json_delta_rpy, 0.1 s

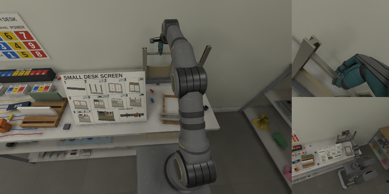R 669 25 251, -1 1 -100, 100 -4 -1, 8, tips 12 28 105, 18 48 106, 4 49 105. Base. Camera 13 154 694, 59 -4 -81, -6 -100 0

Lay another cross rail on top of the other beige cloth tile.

{"arm": {"position": {"x": 0.0, "y": 0.1, "z": -16.0}, "grip": 0.00}}
